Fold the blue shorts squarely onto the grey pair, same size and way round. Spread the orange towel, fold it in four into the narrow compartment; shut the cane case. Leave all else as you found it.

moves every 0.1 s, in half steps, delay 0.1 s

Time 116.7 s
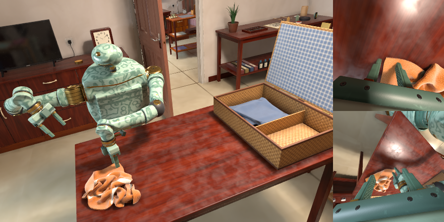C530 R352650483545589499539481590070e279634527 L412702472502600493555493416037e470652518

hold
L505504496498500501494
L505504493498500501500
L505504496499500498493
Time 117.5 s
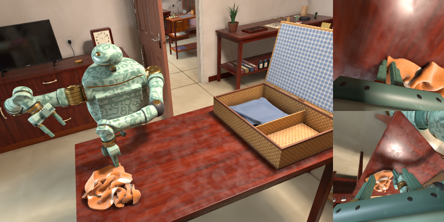C530 R352650483545589499539481590070e279634527 L413702471503600492554491416011e470652518

L505504496
L505504496499500498500
L505504496
L505504496
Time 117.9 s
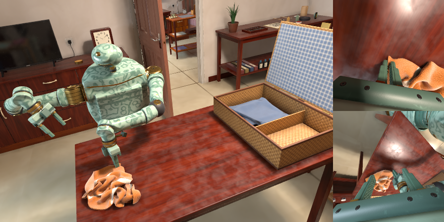C530 R352650483545589499539481590070e279634527 L414702470503599491554490417007e470652518

hold
hold
hold
L502492499
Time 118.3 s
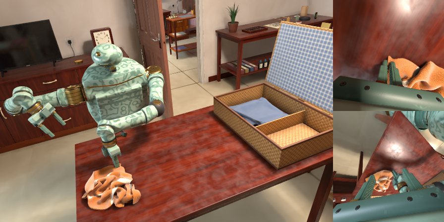C530 R352650483545589499539481590070e279634527 L414702469504599490554490416007e470652518

L504480498
L501472497500502500495
L499470498
L500472500500502500500
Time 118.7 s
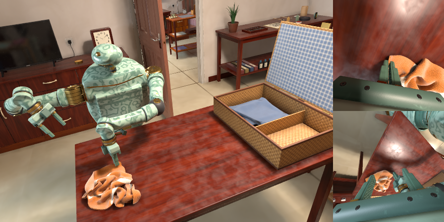C530 R352650483545589499539481590070e279634527 L414697469504599490553490416004e470649518

L502472499
L502472499500502500500
L500470500498504501500
L504454498495506503500
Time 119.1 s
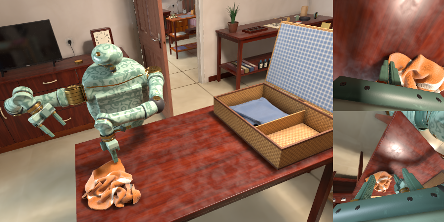C530 R352650483545589499539481590070e279634527 L414691468504599490552490415004e471645517

L509438496492506506500
L512432497491506509500
L510432497491506509500
L509432496491506509500
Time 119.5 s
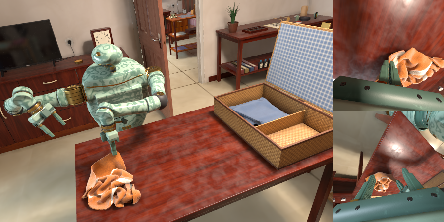C530 R352650483545589499539481590070e279634527 L416678467498599483549486414004e475640517

L509432496491508509500
L510432497491508509500
L510432497490506507500
L509432496490506507500e515478504
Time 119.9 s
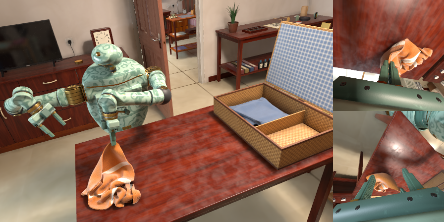C530 R352650483545589499539481590070e279634527 L418663466490597477545483412004e481633518

L512432497491506509500e515482504
L517432503491504509500
L522430509488500508500
L524432513488498508500
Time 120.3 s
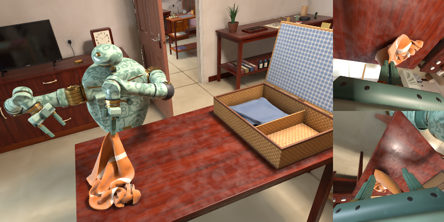C530 R352650483545589499539481590070e279634527 L422648466484594470544480413004e485627519

L524432513491498509500
L524432513491498509500
L524432513490498507500
L526430512490498507500
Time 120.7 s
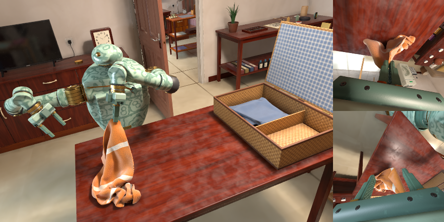C530 R352650483545589499539481590070e279634527 L427633469478590462547476415004e492621522

L526430512489498510500e523478516
L524430513489498510500e520482515
L526432512490498507500
L524430513490498507500
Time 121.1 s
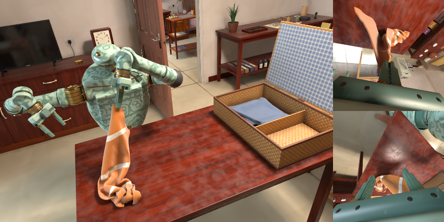C530 R352650483545589499539481590070e279634527 L433618471473585455550473418004e497615526

L524428513489498510500
L526430512489498510500
L526432512488498508500
L524430513488498508500
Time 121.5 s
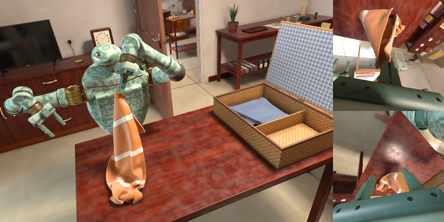C530 R352650483545589499539481590070e279634527 L438602474468580449553470421004e501608530

L526430512488498508500
L527430514488498508500e508478516
L524434513491498509500e502478513
L512460507494498505500
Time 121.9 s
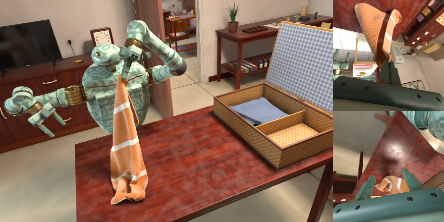C530 R352650483545589499539481590070e279634527 L444587476464573442556467424004e503602534

hold
L500498500
hold
hold
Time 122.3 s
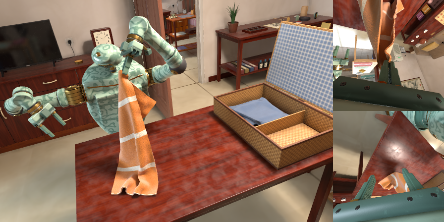C530 R352650483545589499539481590070e279634527 L445584477463571441557467425004e503601535

hold
hold
hold
hold
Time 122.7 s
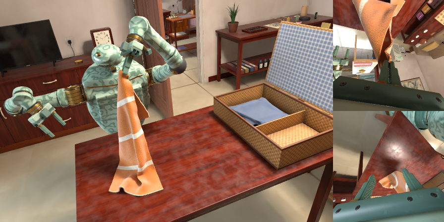C530 R352650483545589499539481590070e279634527 L445584477463571441557467425004e503601535

hold
hold
hold
hold
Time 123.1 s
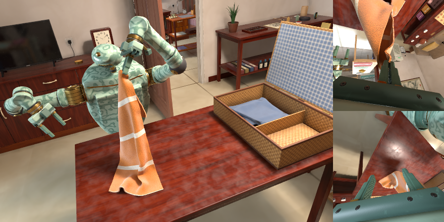C530 R352650483545589499539481590070e279634527 L445584477463571441557467425004e503601535

hold
hold
hold
hold
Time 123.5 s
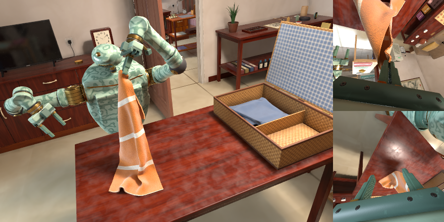C530 R352650483545589499539481590070e279634527 L445584477463571441557467425004e503601535

hold
hold
hold
hold
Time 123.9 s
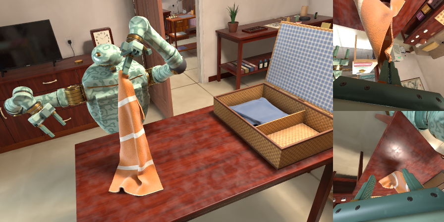C530 R352650483545589499539481590070e279634527 L445584477463571441557467425004e503601535

hold
hold
hold
hold
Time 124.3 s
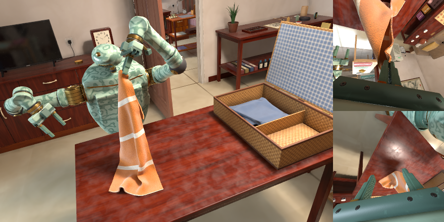C530 R352650483545589499539481590070e279634527 L445584477463571441557467425004e503601535

hold
hold
hold
hold
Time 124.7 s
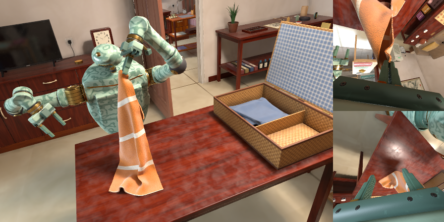C530 R352650483545589499539481590070e279634527 L445584477463571441557467425004e503601535

hold
hold
hold
hold
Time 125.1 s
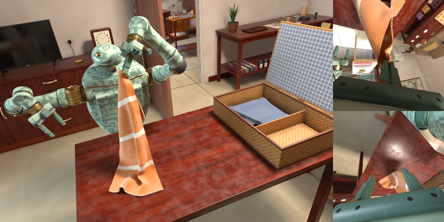C530 R352650483545589499539481590070e279634527 L445584477463571441557467425004e503601535

hold
hold
hold
hold
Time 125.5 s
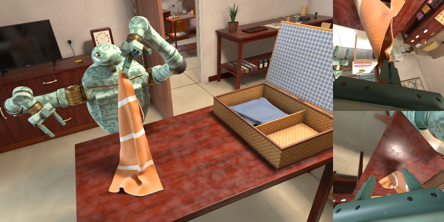C530 R352650483545589499539481590070e279634527 L445584477463571441557467425004e503601535

hold
hold
hold
hold
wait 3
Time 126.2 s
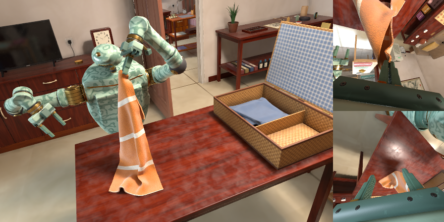C530 R352650483545589499539481590070e279634527 L445584477463571441557467425004e503601535

hold
hold
hold
hold
R512500497501504502497 L500502522498502496500
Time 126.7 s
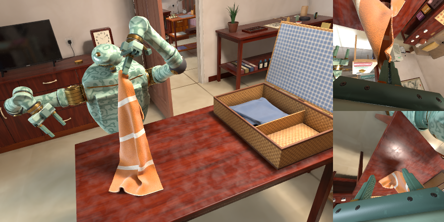C530 R352650483545589499539481590070e279634527 L445584477463571441557467425004e503601535

R524502491501508502500 L500504542497506495500
R530502488499510503500 L501504548497506493500
R530502488499510503496 L498506547497506493500
R528502489499510503500 L497506548497508493500
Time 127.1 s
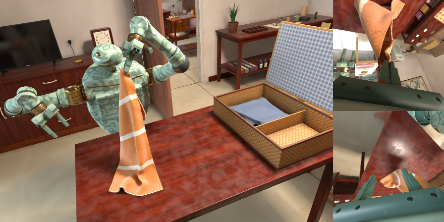C530 R357651480543590496545482587063e281633523 L445585485464571440553463424004e507601538

R528500489499510503500 L498504547498508492500
R528500489499510503500 L500504547498508492500
R528502489501510502496 L498506547497508493500
R528502489501510502500 L497506548497508495500e514496515
